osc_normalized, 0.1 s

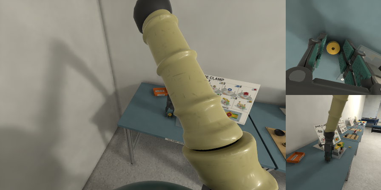R 597 -464 25, 1 0 -100, -51 -86 0, 38. Base. Camera 130 -34 697, 71 -30 -63, -39 -92 0

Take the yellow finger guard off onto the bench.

[0.001, 0.002, 0.043, 0.000, 0.000, 0.000, 0.32, 0.000, 0.000, 0.000]
